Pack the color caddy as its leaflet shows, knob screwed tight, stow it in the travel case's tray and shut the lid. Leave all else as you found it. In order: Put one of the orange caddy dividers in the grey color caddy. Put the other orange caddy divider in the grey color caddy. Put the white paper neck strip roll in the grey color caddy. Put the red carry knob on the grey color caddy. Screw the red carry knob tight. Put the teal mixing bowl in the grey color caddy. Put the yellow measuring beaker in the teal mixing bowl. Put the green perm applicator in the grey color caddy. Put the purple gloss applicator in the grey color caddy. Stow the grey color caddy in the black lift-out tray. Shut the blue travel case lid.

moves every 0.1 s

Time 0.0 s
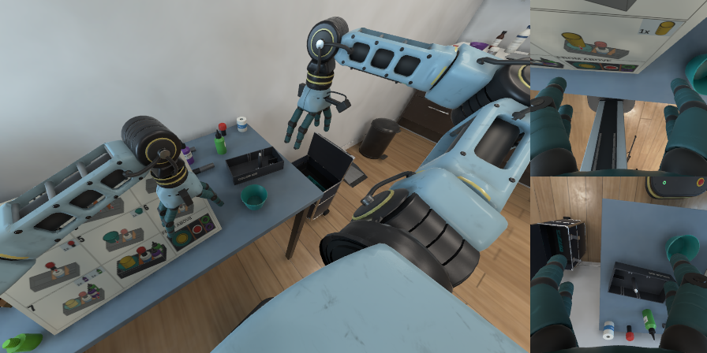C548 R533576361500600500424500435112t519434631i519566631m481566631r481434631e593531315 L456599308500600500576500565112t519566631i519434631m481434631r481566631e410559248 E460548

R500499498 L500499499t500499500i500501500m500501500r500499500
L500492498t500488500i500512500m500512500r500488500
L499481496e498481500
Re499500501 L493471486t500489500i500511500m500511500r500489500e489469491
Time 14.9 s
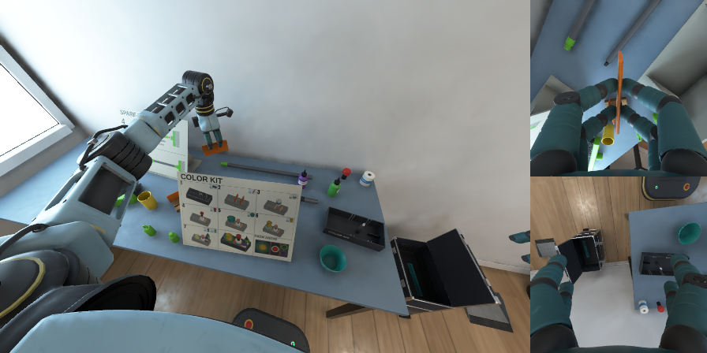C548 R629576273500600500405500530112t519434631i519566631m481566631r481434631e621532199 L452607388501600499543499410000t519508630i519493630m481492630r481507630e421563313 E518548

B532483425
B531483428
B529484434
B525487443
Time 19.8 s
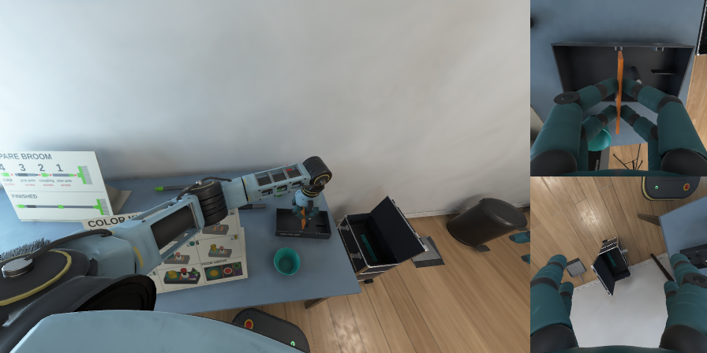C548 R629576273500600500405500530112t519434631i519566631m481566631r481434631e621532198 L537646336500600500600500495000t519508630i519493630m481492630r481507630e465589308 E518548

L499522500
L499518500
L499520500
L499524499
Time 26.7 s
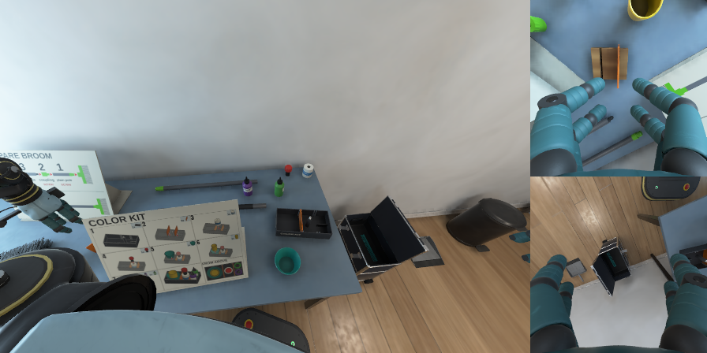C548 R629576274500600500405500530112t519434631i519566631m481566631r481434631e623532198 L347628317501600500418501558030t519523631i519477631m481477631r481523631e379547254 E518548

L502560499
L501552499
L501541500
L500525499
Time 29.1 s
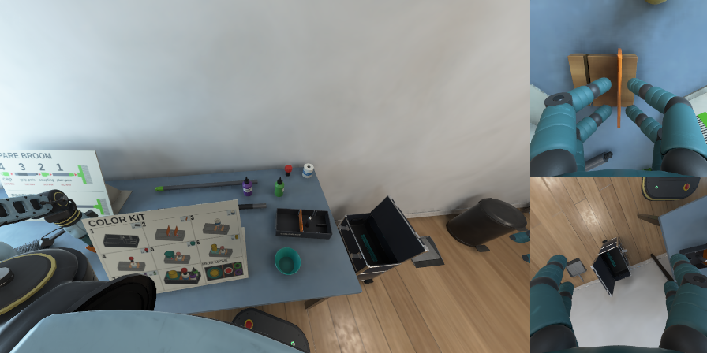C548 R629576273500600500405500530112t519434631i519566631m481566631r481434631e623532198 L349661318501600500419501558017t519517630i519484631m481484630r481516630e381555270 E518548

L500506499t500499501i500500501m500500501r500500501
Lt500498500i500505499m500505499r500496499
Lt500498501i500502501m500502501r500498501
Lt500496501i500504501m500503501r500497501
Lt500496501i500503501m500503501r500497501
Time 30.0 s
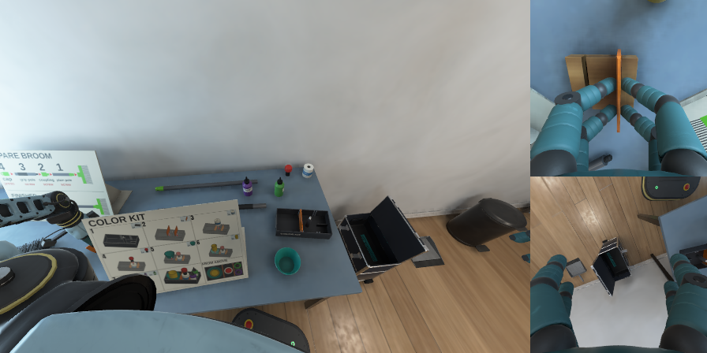C548 R629576273500600500405500530112t519434631i519566631m481566631r481434631e623532198 L349662318500600500419500558001t519508632i519491632m481491631r481509631e381556271 E518548

Lt500497498i500505498m500504498r500497498
Lt500493496i500511494m500510495r500491495
Lt500488494i500517491m500515491r500485492
Lm500515491
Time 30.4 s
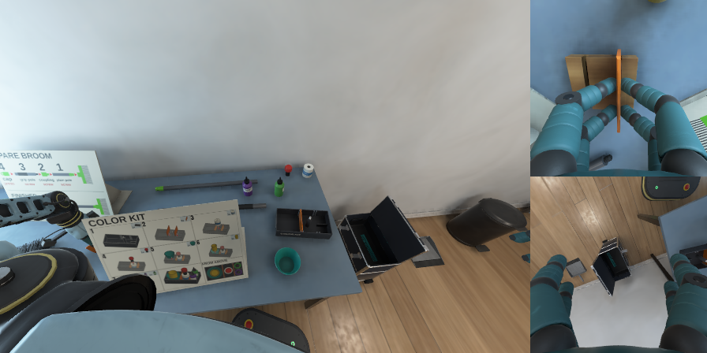C548 R629576273500600500405500530112t519434631i519566631m481566631r481434631e623532198 L349662318500600500419500558000t519508631i519492631m481492631r481508631e381556271 E518548

Lm500515493
Lm500514493
L500497499
L500488499
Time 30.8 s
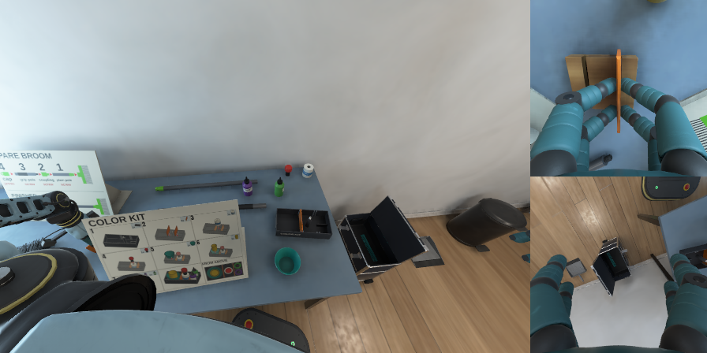C548 R629576273500600500405500530112t519434631i519566631m481566631r481434631e622532198 L349662318500600500419500558000t519507631i519493631m481493630r481508631e381556271 E518548

L500476499
L501459499e493486470
L501445498e494484463
L501434497501500500500e495482459
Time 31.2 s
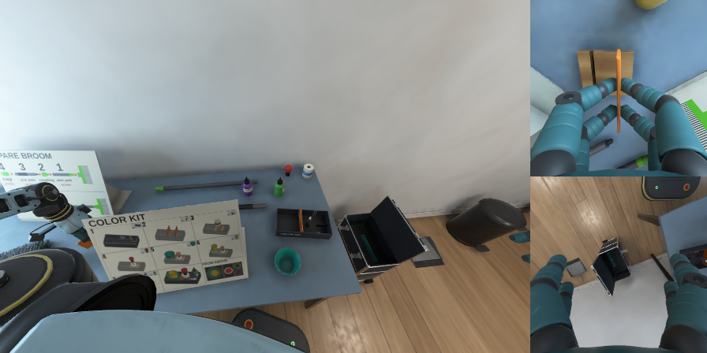C548 R629576273500600500405500530112t519434631i519566631m481566631r481434631e623532198 L349652318500600500419500558000t519507631i519493631m481493630r481508630e379552263 E518548

L502428496e497483460
L506425494
L512426490
L520429485
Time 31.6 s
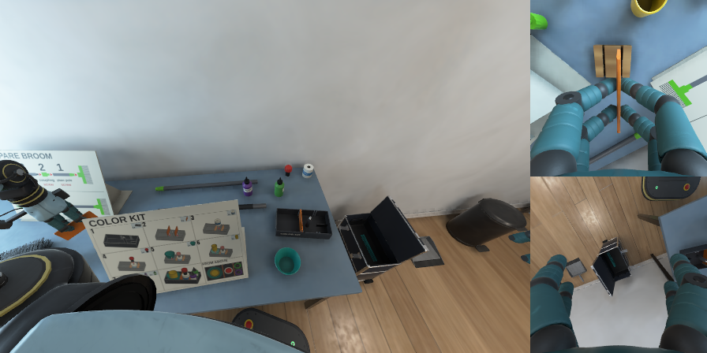C548 R629576273500600500405500530112t519434631i519566631m481566631r481434631e623532198 L351626316500600501419499558000t519507631i519493631m481493630r481508631e379546251 E518548

L527432481e507480460
L532437478e509482460
L534442476e510485463
L530453479
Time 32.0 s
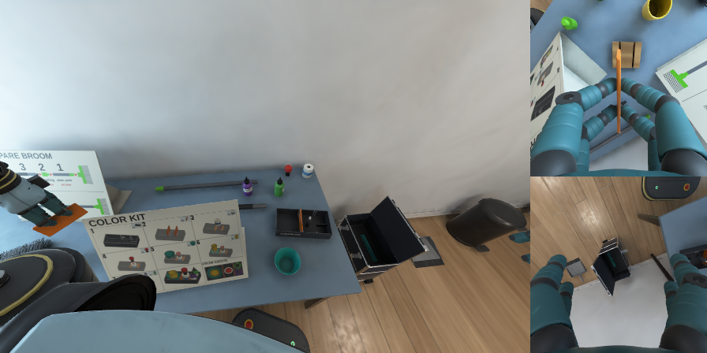C548 R629576273500600500405500530112t519434631i519566631m481566631r481434631e622532198 L360607310499600501419498558000t519507631i519493631m481493630r481508630e381540238 E518548

L524465483499500499500
L515479489
hold
hold
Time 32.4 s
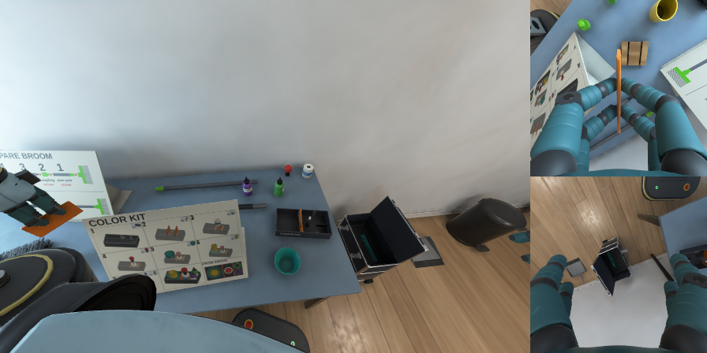C548 R629576274500600500405500530112t519434631i519566631m481566631r481434631e622532198 L365600306499600501419499558000t519507631i519493631m481493630r481508630e383537232 E518548

hold
hold
hold
B501500497
B505502487
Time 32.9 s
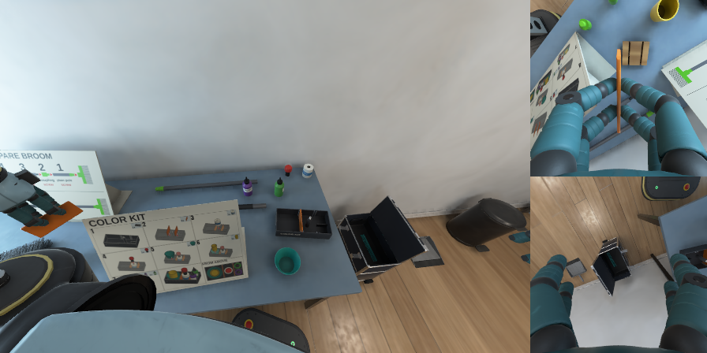C548 R629576274500600500405500530112t519434631i519566631m481566631r481434631e623532198 L365600306500600501419500558000t519507631i519493631m481493630r481508630e384537232 E518548

B511504472
B518506457
B523507444
B527508434
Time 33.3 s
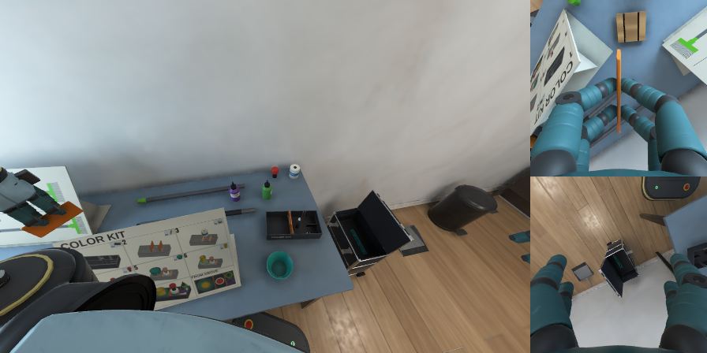C548 R629576274500600500405500530112t519434631i519566631m481566631r481434631e622532198 L365600307500600501419500558000t519507631i519493631m481493630r481508631e384537237 E518548

B529509428
B531509425
B531509425
B529508428
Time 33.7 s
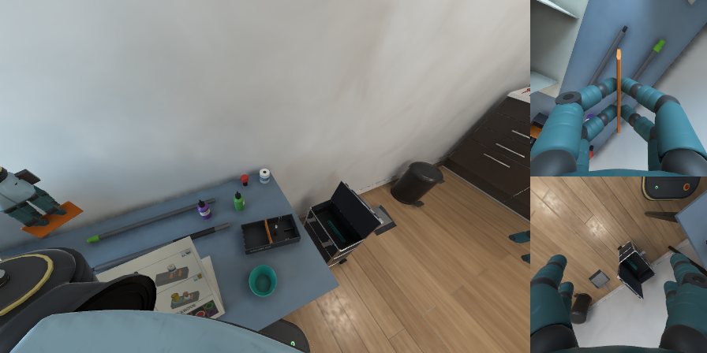C548 R629576273500600500405500530112t519434631i519566631m481566631r481434631e623532198 L365600306500600500419500558000t519507631i519493631m481493630r481508631e384537232 E518548

B526508435
B523507444
B518506456
B512504470
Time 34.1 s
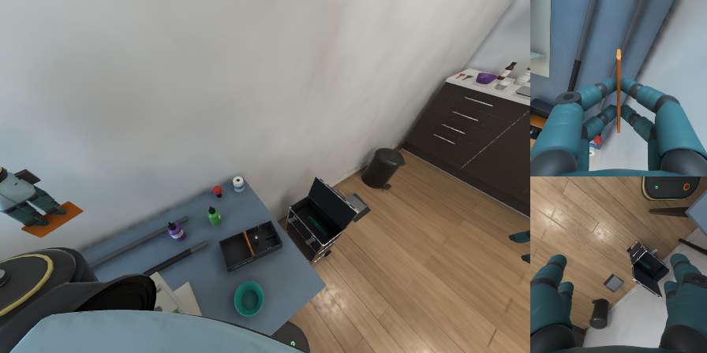C548 R629576273500600500405500530112t519434631i519566631m481566631r481434631e622532197 L365600306500600500419500558000t519507631i519493631m481493630r481508631e384537234 E518548

B505502486
hold
hold
hold
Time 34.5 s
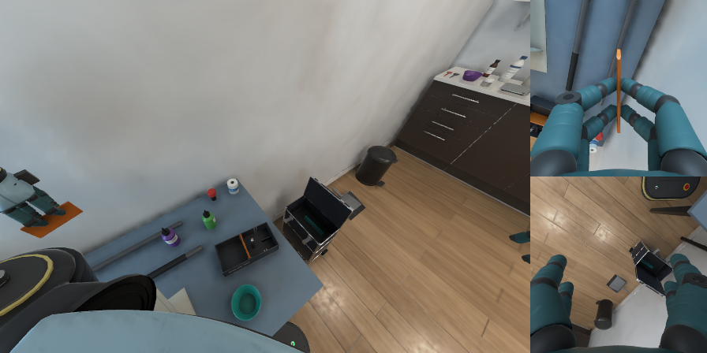C548 R629576273500600500405500530112t519434631i519566631m481566631r481434631e622532198 L365600306500600501419500558000t519507631i519493631m481493630r481508631e384537232 E518548

hold
hold
hold
hold
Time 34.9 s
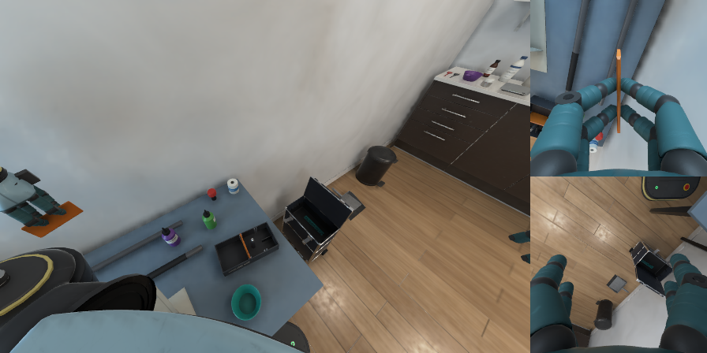C548 R629576273500600500405500530112t519434631i519566631m481566631r481434631e622532198 L365600306500600500419500558000t519507631i519493631m481493630r481508631e383537232 E518548

hold
L512503500500505500500
L525507501500511500500t500490496i500516492r500485492
L543512503500519500500
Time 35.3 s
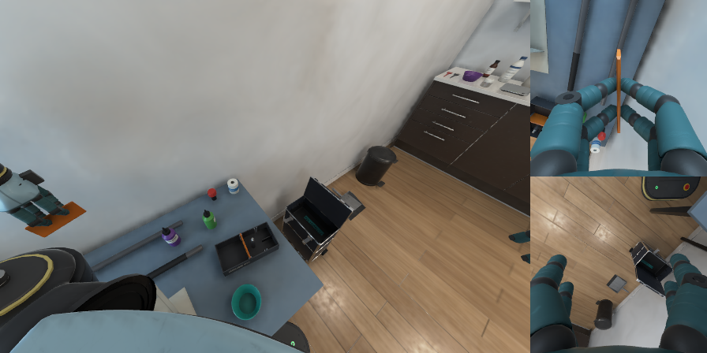C548 R629576274500600500405500530112t519434631i519566631m481566631r481434631e623532198 L368601307500600500421500562000t519507631i519493631m481493630r481508630e384537232 E518548

L557515504500525500500
L566518504500529500500e498504504
L571519504500532500500e496505510
L572520504500533499500e494507516
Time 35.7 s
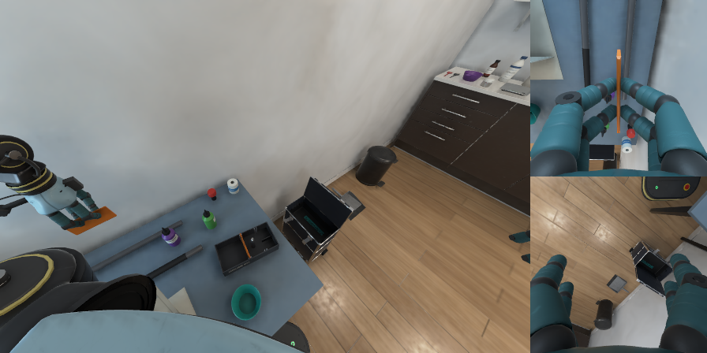C548 R629576274500600500405500530112t519434631i519566631m481566631r481434631e622532198 L387606308499600500442499582000t519507631i519493631m481493630r481508630e383537233 E518548

L573520504500533499500e492508522
L573520505500533499500
L573520505500533499500
L573520505500533499500
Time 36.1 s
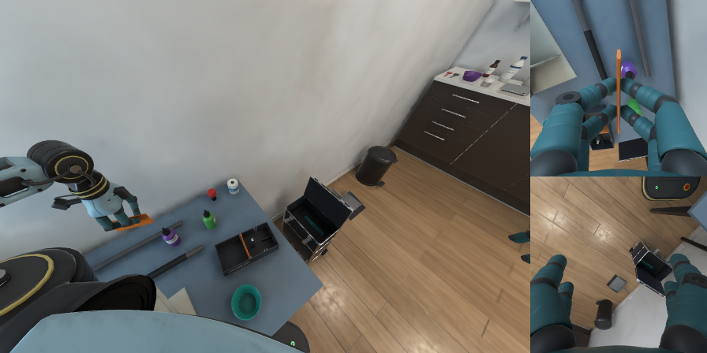C548 R629576274500600500405500530112t519434631i519566631m481566631r481434631e622532198 L410612310499600500475499597000t519507631i519493631m481493630r481508630e380540242 E518548

L574520504500533499500
L574520504500533499500
L573520504500532499500
L573521504500532499500
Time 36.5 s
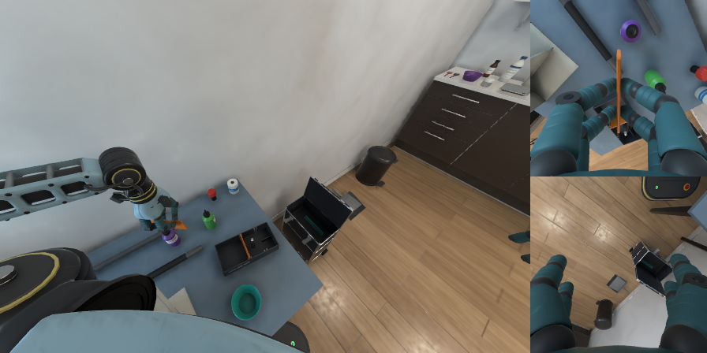C548 R629576273500600500405500530112t519434631i519566631m481566631r481434631e622532198 L433619312499600500511500599000t519507631i519493631m481493630r481508630e379545261 E518548

L573520504500532499500
L573520505500533499500
L573520505500533499500
L573520504501533499500e546539567
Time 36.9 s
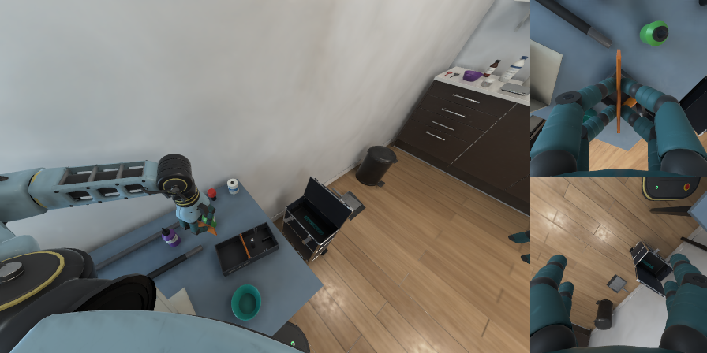C548 R629576273500600500405500530112t519434631i519566631m481566631r481434631e622532198 L456626314499600499545501589000t519507631i519493631m481493630r481508630e387558285 E518548

L573520504501532499500
L572519504501532499500
L572520504500532499500
L570520504500532499500
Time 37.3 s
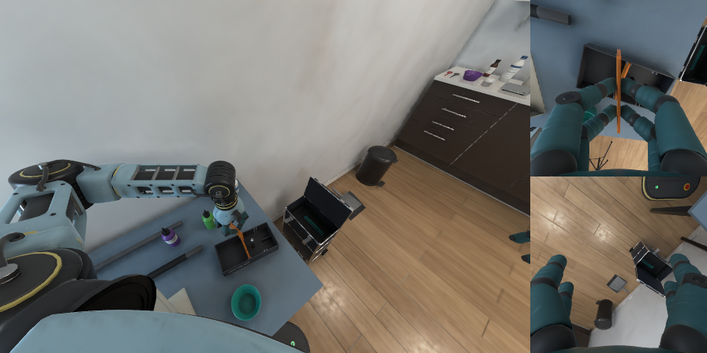C548 R629576273500600500405500530112t519434631i519566631m481566631r481434631e622532198 L476631315499600500570501571000t519507631i519493631m481493630r481508630e404569304 E518548

L564522504501529499500
L547523503501522499500
L528524502501513499500
L512518501
